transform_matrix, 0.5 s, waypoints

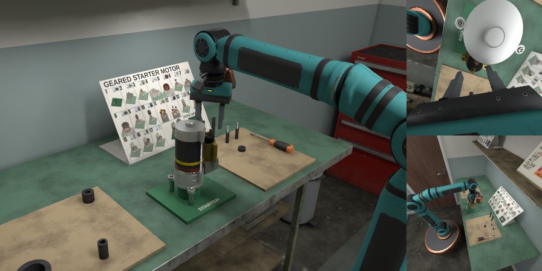R 560 -63 223, 0 0 -100, 91 41 0, 52. Base. Camera 8 739 654, 52 -73 -44, -80 -59 4
matrix: -0.414 0.910 0.004 0.560 0.910 0.414 -0.001 -0.063 -0.002 0.003 -1.000 0.223; gripper: 0.052
base: 0.000 0.000 0.000

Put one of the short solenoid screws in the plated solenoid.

matrix: -0.415 0.910 0.010 0.565 0.910 0.415 0.002 -0.137 -0.002 0.010 -1.000 0.250; gripper: 0.049
base: 0.000 -0.001 0.000
